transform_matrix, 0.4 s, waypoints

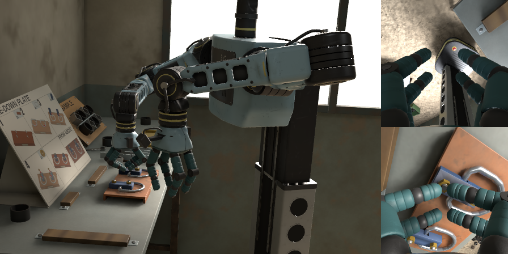R 360 -157 32, 0 0 -100, -99 -13 0, 5, tips 19 -10 109, 19 10 109, -19 10 109, -19 -11 109. L 340 336 171, 0 1 -100, 47 -88 -1, 33, tips 19 25 131, 19 -25 131, -19 -25 131, -19 25 131. Base. Camera 591 1291 546, -28 -93 -24, -96 28 4
right matrix: 0.132 -0.991 -0.002 0.360 -0.991 -0.132 -0.001 -0.157 0.000 0.002 -1.000 0.032; gripper: 0.005; thumb: 0.019 -0.010 0.109; index: 0.019 0.010 0.109; middle: -0.019 0.010 0.109; ring: -0.019 -0.011 0.109
left matrix: 0.882 0.471 -0.005 0.340 0.471 -0.882 0.009 0.336 0.000 -0.010 -1.000 0.171; gripper: 0.033; thumb: 0.019 0.025 0.131; index: 0.019 -0.025 0.131; middle: -0.019 -0.025 0.131; ring: -0.019 0.025 0.131
base: 0.000 0.000 0.000

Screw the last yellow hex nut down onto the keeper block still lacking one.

right matrix: -0.710 -0.704 0.000 0.376 -0.704 0.710 0.001 -0.163 -0.001 0.001 -1.000 0.031; gripper: 0.000; thumb: 0.019 -0.008 0.108; index: 0.019 0.007 0.108; middle: -0.019 0.006 0.108; ring: -0.019 -0.006 0.108
left matrix: 0.882 0.471 -0.010 0.341 0.471 -0.882 0.009 0.337 -0.005 -0.012 -1.000 0.171; thumb: 0.019 0.023 0.132; middle: -0.019 -0.026 0.131
